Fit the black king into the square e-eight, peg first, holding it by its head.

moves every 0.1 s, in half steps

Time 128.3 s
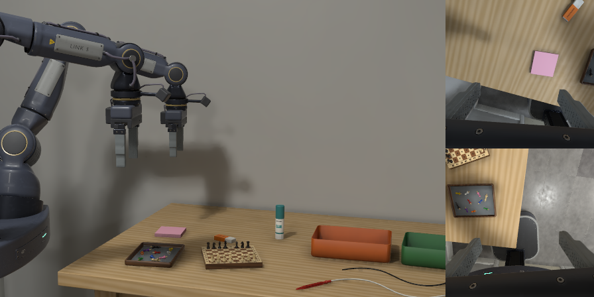C509 R446567631500600500489500401110e376493598 L468581745500600500489500401110e393499743

R497498499 L497498499500500500460
L497506482500500506460
L494520453501498514460
L496532429502498521460
L495538416503498525460
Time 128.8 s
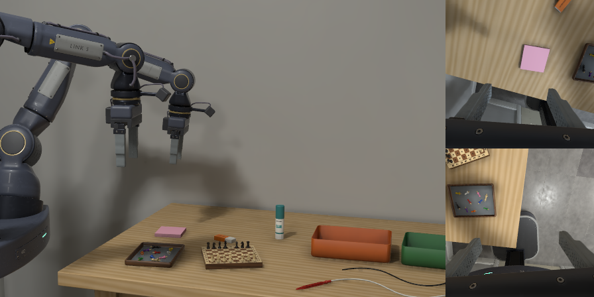C509 R446567631500600500489500401110e376493598 L467586734488599501490500400071e399501740

L495540412504496526460
R497500499 L495542412502496527460
L495546412502498527466
L496548413502498527500
L497548417501496525500
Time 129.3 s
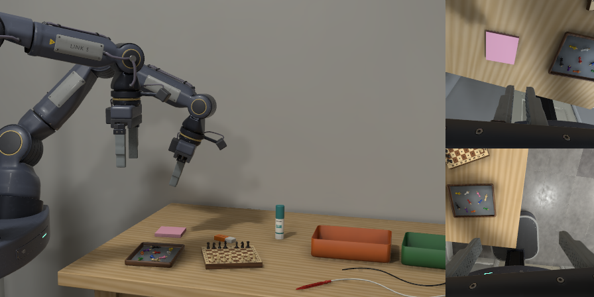C509 R446567630500600500489500401110e376493598 L466599710463593503493501400016e417511729

L497552415500496528500
L495554420501498530500
L493560423501498530500
L491564433500496532500
L487566445500496532500
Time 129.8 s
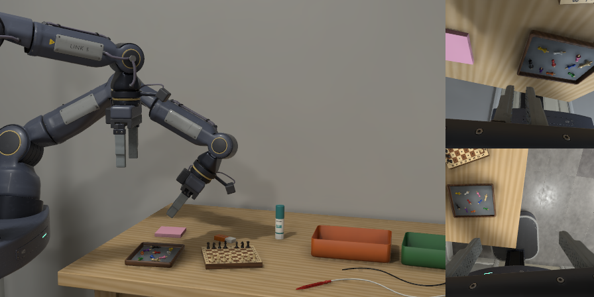C509 R446567630500600500489500401110e376493598 L465616690437578502496500400016e435532714

L485558463501496530500
L486546480501496523500
L488532492500498515500
L492516497499500509500
L497504499
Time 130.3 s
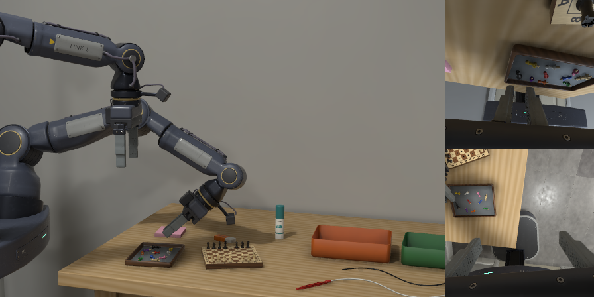C509 R446567630500600500489500401110e376493598 L463625685425566502498500400016e441549709

hold
L498500501
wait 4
L496496501
hold
hold
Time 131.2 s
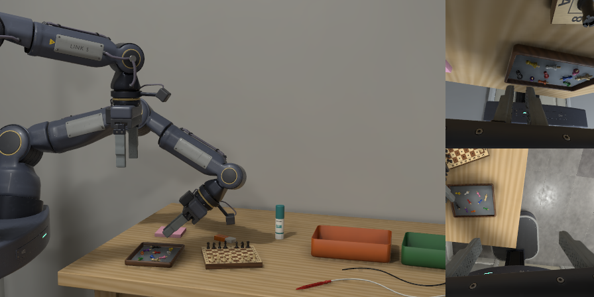C509 R446567630500600500489500401110e376493598 L463625686425566502498500400016e441549709

L494500500
L481506501500506500500
L468510500500512500500
L465514499500514500500
L470514499500514500500
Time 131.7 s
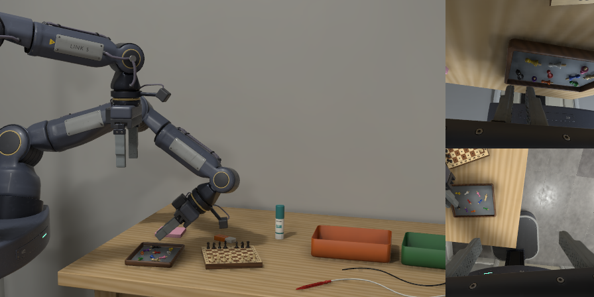C509 R446567630500600500489500401110e376493598 L457627686425566507491500400016e440546708

L477514501500512500500
L484514502500510500500
L490512502
L496512500499502498500
L498510501
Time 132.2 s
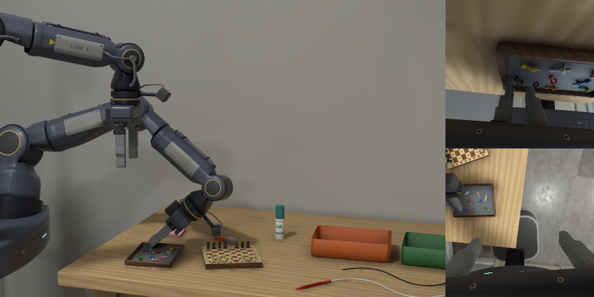C509 R446567630500600500489500401110e376493598 L454631686426566512483500401016e440546707

L499508503500498500500
L503506501500488500500
L506502498500478500494
L509498496500472500500
L509498494500470500500
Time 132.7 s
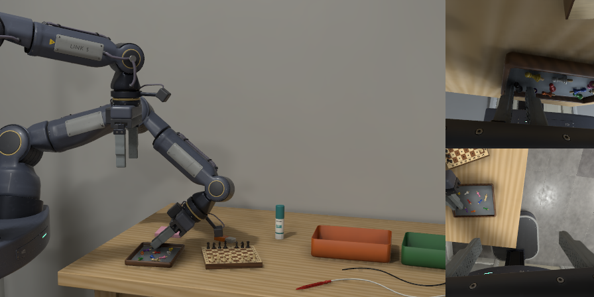C509 R446567630500600500489500401110e376493598 L455633685425566502498500400016e441548710

L507500497500472500500
L507500497500474500500
L506502498500484500500
L499506498
L497504499
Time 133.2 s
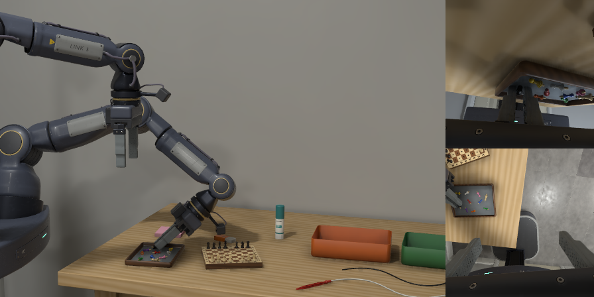C509 R446567630500600500489500401110e376493598 L457634685426566489515500401009e441549714

hold
hold
L500500500500504500500
L501498502500510500497
hold
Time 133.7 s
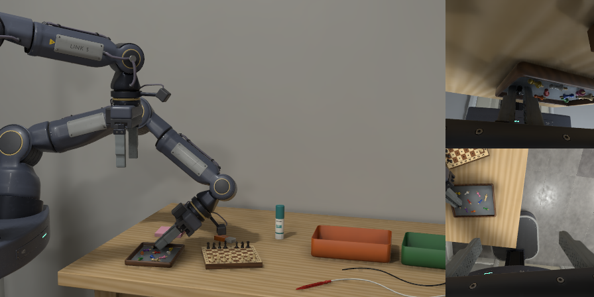C509 R446567630500600500489500401110e376493598 L458634685425566491512500401009e442550713

L498498501
hold
hold
hold
hold
L498498501500500500496
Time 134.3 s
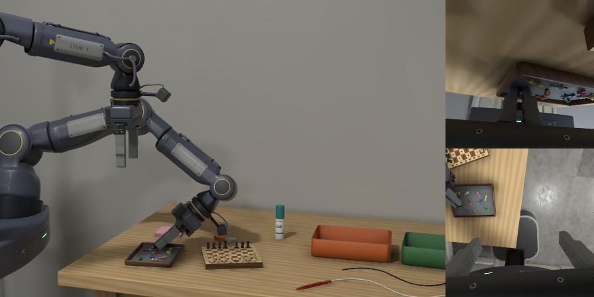C509 R446567630500600500489500401110e376493598 L458633685425566492511500401006e442549713

L498498501500500500497
hold
L498498501500500500508
hold
hold
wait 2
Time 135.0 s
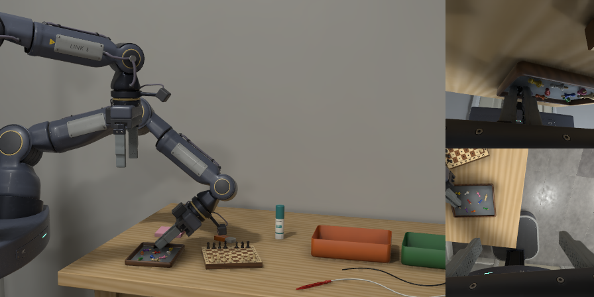C509 R446567630500600500489500401110e376493598 L458633685425566492511500401006e442550713

L501488497502500488500
L505478496502500478500
L511474496504502471500
L517476495504502466500
L525476492504500462500
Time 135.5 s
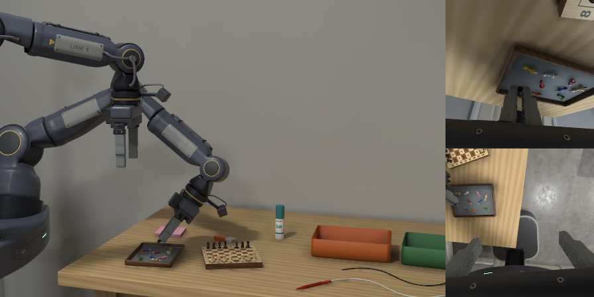C509 R446567630500600500489500401110e376493598 L461628684443582494510500401006e437536713

L531478490504500462500
L538480487504500462500
L542482486504500460500
L544484487504500462500
L549484487502500463500
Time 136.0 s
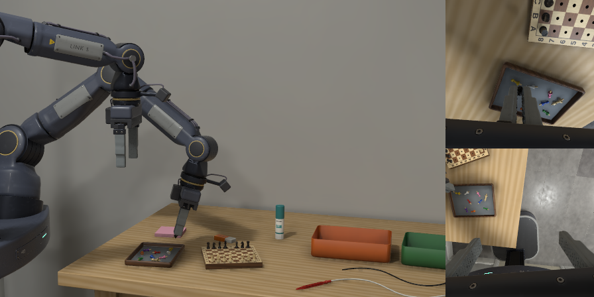C509 R446567630500600500489500401110e376493598 L473624680476597498510500401006e429523711

L552486484504502462500
L552488484504502462500
L552492484504500462500
L552494486504500462500
L551496487502500463500e489490478
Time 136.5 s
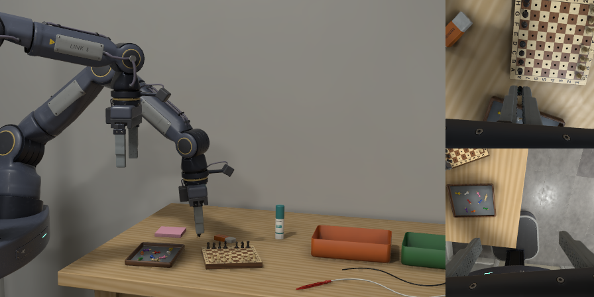C509 R446567630500600500489500401110e376493598 L488621676512599502510500400006e424518705

L551498487502500461500e490492474
L548500485504500460500e489496461
L544502487504500462500e488500447
L541506488504500462500e485502435
L537508490504500460500
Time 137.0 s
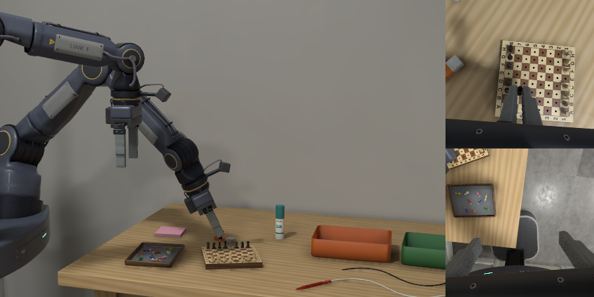C509 R446567630500600500489500401110e376493598 L500623672546589504510500400006e421516694

L531510492504500462500
L526514494504500462500
L516516496505500464500
L510514498505500468500
L506504500503500480500
